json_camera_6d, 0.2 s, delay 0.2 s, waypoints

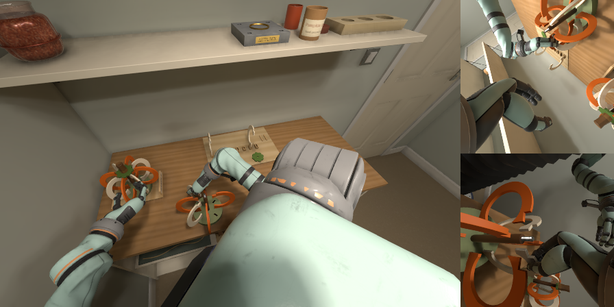R -141 140 675, -46 32 82, -59 59 -56, 2, tips 13 31 105, 18 45 106, 4 46 105. L -293 109 493, -55 -44 71, -82 42 -38, 35, tips 12 -15 104, 18 -63 105, 3 -63 105. Base. Head -57 49. Camera 750, 0 -65 -76
{"right": {"position": [-0.141, 0.140, 0.675], "rotation": [0.664, 0.744, 0.082, -0.587, 0.585, -0.560], "gripper": 0.002, "thumb": [0.013, 0.031, 0.105], "index": [0.018, 0.045, 0.106], "middle": [0.004, 0.046, 0.105]}, "left": {"position": [-0.293, 0.109, 0.493], "rotation": [0.128, 0.796, 0.592, -0.823, 0.418, -0.385], "gripper": 0.035, "thumb": [0.012, -0.015, 0.104], "index": [0.018, -0.063, 0.105], "middle": [0.003, -0.063, 0.105]}, "base": [0.000, 0.000, 0.000], "head": [-0.994, 0.855]}

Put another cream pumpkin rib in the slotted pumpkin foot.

{"right": {"position": [-0.141, 0.140, 0.675], "rotation": [0.653, 0.754, 0.076, -0.595, 0.573, -0.564], "gripper": 0.006, "thumb": [0.013, 0.028, 0.105], "index": [0.019, 0.048, 0.106], "middle": [0.004, 0.049, 0.105]}, "left": {"position": [-0.293, 0.109, 0.493], "rotation": [0.120, 0.796, 0.593, -0.825, 0.412, -0.387], "gripper": 0.036, "thumb": [0.012, -0.015, 0.104], "index": [0.018, -0.064, 0.105], "middle": [0.003, -0.064, 0.106]}, "base": [0.000, 0.000, 0.001], "head": [-0.984, 0.853]}
